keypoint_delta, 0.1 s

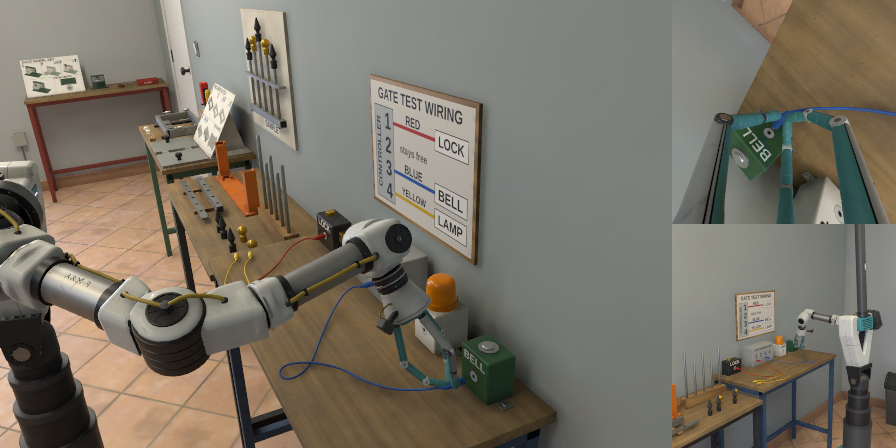R 160 678 835, 45 86 -23, -43 43 79, 5, tips 0 -11 198, 6 6 197, -2 7 197. Base. Camera 720, -3 39 92, 100 7 0

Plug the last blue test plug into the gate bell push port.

R510500504509491486493508516t500523491i477484488m522481487 B500500500
